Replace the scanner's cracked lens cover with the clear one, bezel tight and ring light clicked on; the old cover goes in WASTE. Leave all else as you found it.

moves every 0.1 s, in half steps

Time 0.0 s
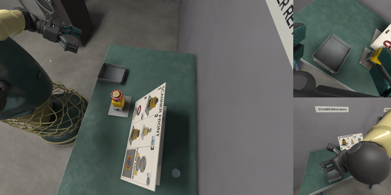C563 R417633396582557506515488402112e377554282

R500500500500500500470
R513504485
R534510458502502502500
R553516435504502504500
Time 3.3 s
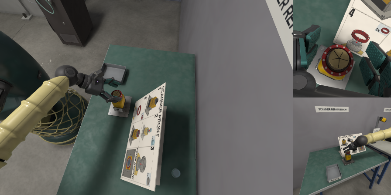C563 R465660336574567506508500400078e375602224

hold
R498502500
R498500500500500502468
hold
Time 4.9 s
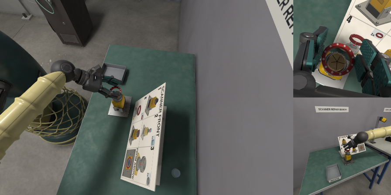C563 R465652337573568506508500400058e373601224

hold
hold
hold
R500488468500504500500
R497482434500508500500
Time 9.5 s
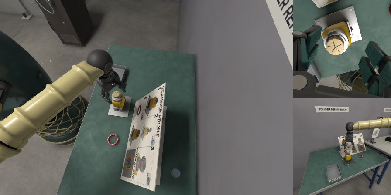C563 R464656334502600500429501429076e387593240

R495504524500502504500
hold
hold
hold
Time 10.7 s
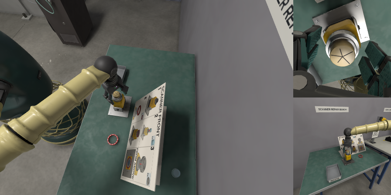C563 R464668336500600500429500430076e391595242

hold
hold
R500500502500500500467
R500500502
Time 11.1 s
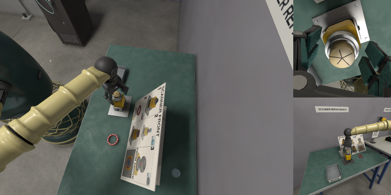C563 R464669336500600500429500430073e391596242

hold
hold
hold
hold
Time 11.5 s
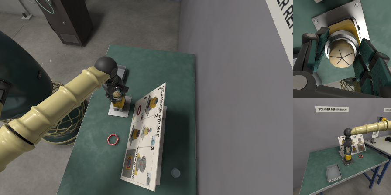C563 R464669336500600500429500430053e391596242

R500498502500476500500
R500498502500434500500
R500496500500406500500
R500494500500396500500e511532487
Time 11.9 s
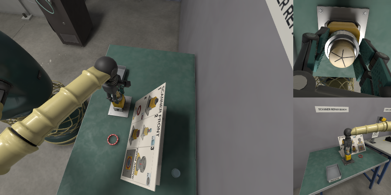C563 R464669336500600500472500404053e392598241

R500494500500396500500
R500494500500398500500
R500494500500398498500
R500494500500396498500
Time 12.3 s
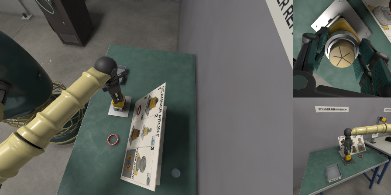C563 R464669336500600500548500412053e394605238

R500494500500398500500e508526492
R500494500498398500500
R500494500498398500500
R500494500498398500500
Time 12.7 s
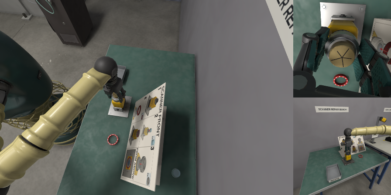C563 R464669336500600500596500472053e395610237

R500494500498396498500e506522494
R502494498500396498500
R502494498500398500500
R502494498498398498500
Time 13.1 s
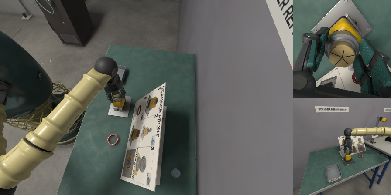C563 R464669336499600501588500548053e397614236

R502494500498398498500
R502494500498398498500e508520498
R502494498498398498500
R502494498500396498500
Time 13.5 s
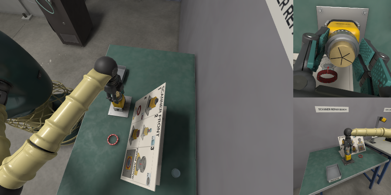C563 R464668336499600500529500596053e398619235

R502494498500396498500
R502494500498398498500
R502494500500398498500e506518498
R502494500500398498500
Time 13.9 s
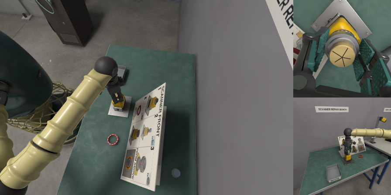C563 R464668336499600500453499588053e400622235

R502494500500420498500
R502494500500462498500
hold
hold
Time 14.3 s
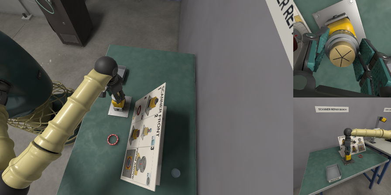C563 R464668336499600500431499573053e400623235

R502494500500500498515
R502494500500500498513
hold
hold
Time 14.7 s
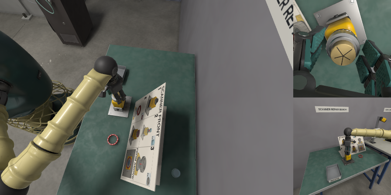C563 R464668336500600500431500572066e400623235

R498500500500508500500
R498500500500544500500
R498502502500584500500
R498502504500600500500e496490500
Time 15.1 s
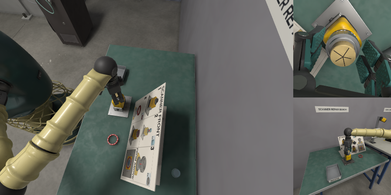C563 R464668336500600500467500594066e399622235

R498502502500602500500
R500500502500604500500
R500498502500604500500
R500498502502602500500
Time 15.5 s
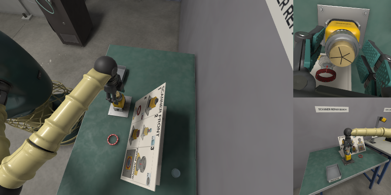C563 R464668336500600500544500590066e398618236

R500500500502602500500e494488500
R498500500500604500500
R498500502500604500500
R500498502500602500500
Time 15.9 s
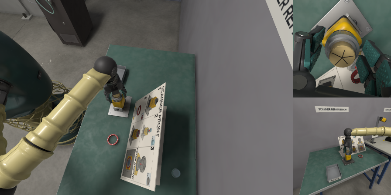C563 R464668336500600500595500533066e397614236

R500498500500602500500e494486502
R500500500502602500500
R500498500502602500500
R498496502500604500500
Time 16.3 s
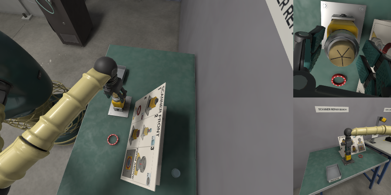C563 R464668336500600500590500457066e395610237

R498498502500604500500
R500500502500602500500e494482504
R500500500500602500500
R500500502500602500500
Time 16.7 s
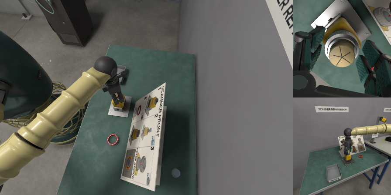C563 R464669336500600500533500406066e394605238

R498498502500604500500
R500498502502604500500
R500500500502602500500e492478506
R500500500500602500500
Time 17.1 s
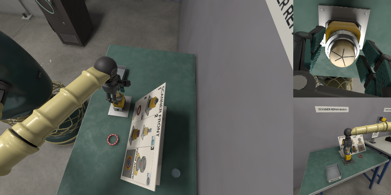C563 R464669336500600500457500410066e392600240

R500498502500602500500
R498498502500602500500
R498498500500604500500e489472511
R500500500500604500500
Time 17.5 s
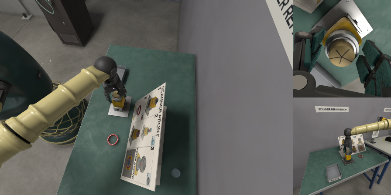C563 R464668336500600500406500467066e390593243

R500500502500604500500
R500498502500604500500
R500498502500574500500
R500498500500532500500
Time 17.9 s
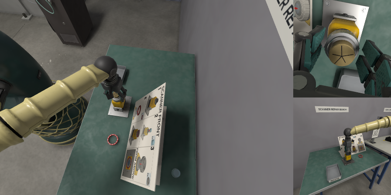C563 R464668336500600500404500529066e387586247

R500500500
R498500500500500500477e502508496
hold
R500500500
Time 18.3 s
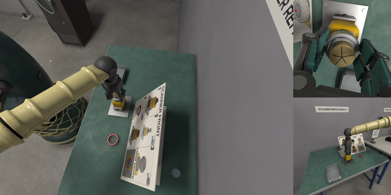C563 R464668336500600500405500530053e387586246

hold
R500500502500498500500
R500500502500468500500
R500498502500426500500
R498496502500402500500
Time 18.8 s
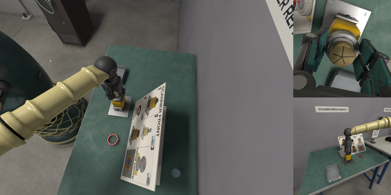C563 R464668336500600500400500504053e388589245

R500496502500396500500
R500494502500396500500e513536483
R500494502500396500500
R500494502498396500500
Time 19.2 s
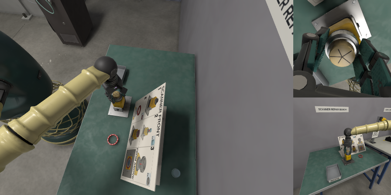C563 R464668336500600500427500431053e391596241

R500494502498396498500
R500494502500396500500e511530489
R500494502500396500500
R500494502498396498500
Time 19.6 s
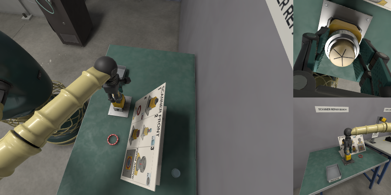C563 R464668336500600500498500400053e393602239

R500494502498396498500
R500494502498396498500e508526492
R500494502498396498500
R500494502498396498500
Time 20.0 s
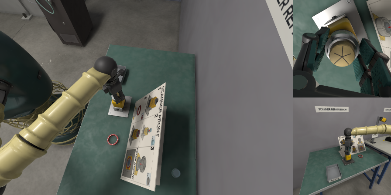C563 R464668336499600500569501428053e395608237

R500494502498396498500
R500494502498396498500
R500494502500396498500e506522494
R500494502500396498500
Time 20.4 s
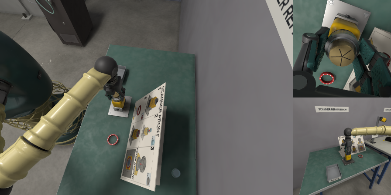C563 R464668336499600500600501499053e396612237

R500494502500396498500
R500494502500396498500
R500494502500398498500e506522494
R500494500500398498500
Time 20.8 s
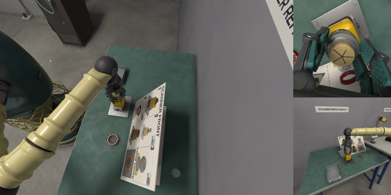C563 R464668336499600500571501570053e398617236

R500494500500396498500
R500494500500396498500
R500494500500396498500
R500494500500396498500e502518494
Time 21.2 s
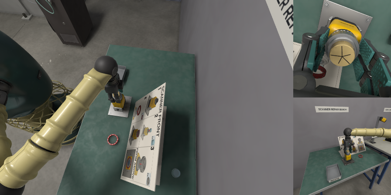C563 R464668336499600499500501600053e399620236

R500494500500396498500
R500494500500396498500
R500494500500412498500
R500494500500452500500
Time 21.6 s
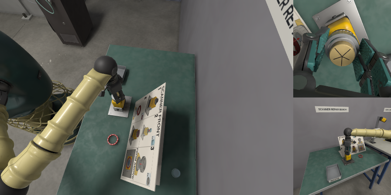C563 R464668336500600500433500574053e400623235

hold
hold
R500494500500502500515
R500494500500502500513
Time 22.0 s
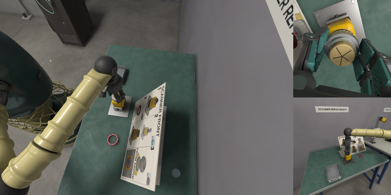C563 R464668336500600500428500570053e400623235

hold
R498500502500500500500
R498502502500502500500
R498502500500536500500e500504498
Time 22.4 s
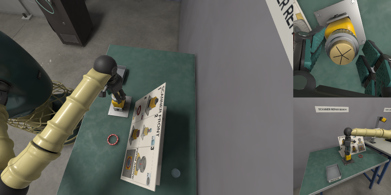C563 R464667336500600500429500570066e400623235

R500502500500578500500
R500502502502598500500
R500502502502604500500
R498500502500604500500
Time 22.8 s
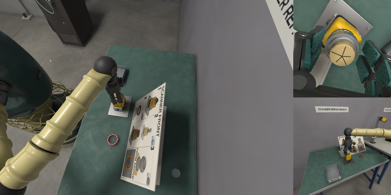C563 R464668336500600500488500599066e399621235

R500500502500604500500e496486502
R500500502500604500500
R500498500502604500500
R498498500502604500500
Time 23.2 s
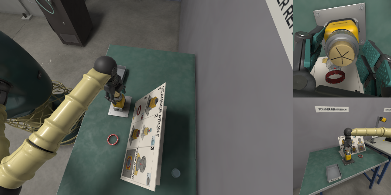C563 R464668336500600500562500578066e398617236

R498498502500604500500
R500498502500602500500e496486504
R500498502502602500500
R500500500502604500500
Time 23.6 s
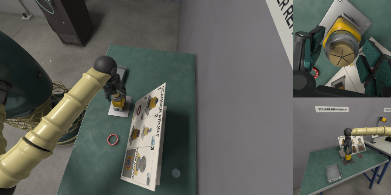C563 R464668336500600500599500511066e397613236

R500500500500604500500
R500498502500604500500
R498498502502604500500e494482504
R498498500502604500500
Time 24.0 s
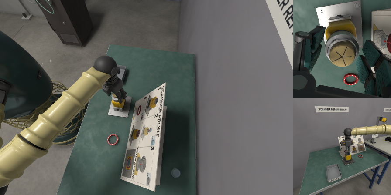C563 R464668336500600500577500437066e395608237

R500500500500604500500
R500498502500602500500
R498498502500602500500e494480506
R500500500502604500500
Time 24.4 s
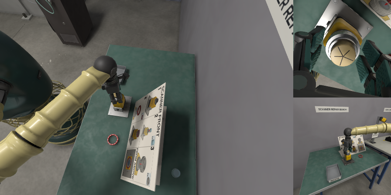C563 R464668336500600500510500401066e393603239

R500502500502604500500
R500498502500604500500
R498496502500604500500
R500498502500604500500
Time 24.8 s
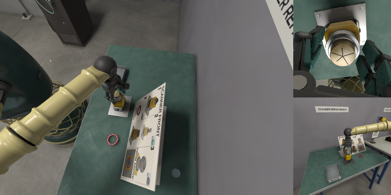C563 R464668336500600500436500423066e391597241

R500500500500604500500e491476512
R500500500500602502500
R500500502502602500500
R498498502500604500500
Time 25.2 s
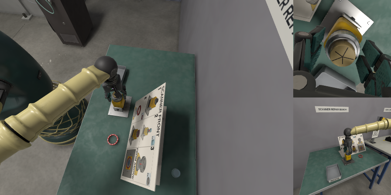C563 R464668336500600500400500491066e389591244

R498498500500584500500
R500498502500542500500
R500500500
R500500500500500500500
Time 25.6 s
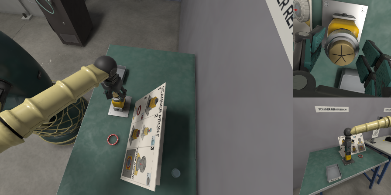C563 R464668336500600500404500530066e387586246

R500500500500500500477
hold
hold
hold
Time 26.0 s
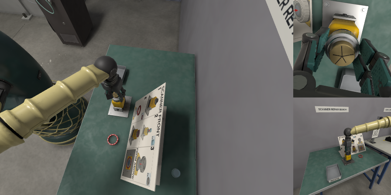C563 R464668336500600500405500530053e387586246

R498500502500480500500
R498498502500438500500
R498496502500406500500e513536481
R500496502500396500500
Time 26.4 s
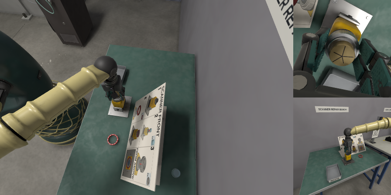C563 R464668336500600500401500490053e389591244

R500494502500396500500
R500494502500396500500
R500494502500396500500e511532487
R500494502500396498500
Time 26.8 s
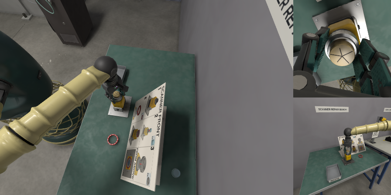C563 R464668336500600500437500422053e391598241

R500494502500396498500
R500494502498396498500
R500494502498396498500e510528491
R500494502498396500500
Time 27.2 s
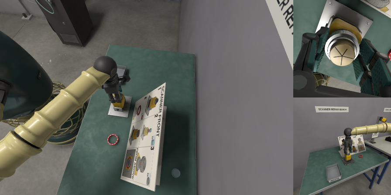C563 R464668336500600500512500401053e393604239

R500494502498396500500
R500494502498396498500
R500494502498396498500
R500494502498396498500e510524497
